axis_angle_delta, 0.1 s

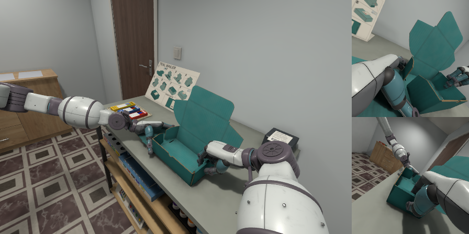R 743 -141 57, -1 39 -92, -1 92 39, 0, tips 22 47 151, 24 76 154, 9 56 79. L 741 78 35, 5 -90 -44, -100 -3 -5, 119, tips 22 33 141, 30 -148 142, 6 -148 143. Base. Camera 346 -378 509, 61 63 -48, 74 -67 5

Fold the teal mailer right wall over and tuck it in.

right position: 0.0 0.0 0.0; rotation: 0.98 -0.20 0.08 0.2; gripper: 0.0; thumb: 0.2 1.4 -0.5; index: 0.3 -2.1 -0.8; middle: 0.0 0.0 0.0
left position: 0.0 0.0 0.0; thumb: 0.0 0.0 -0.1; index: 0.0 0.0 0.0; middle: 0.0 0.0 0.0
base: 0.0 0.0 0.0
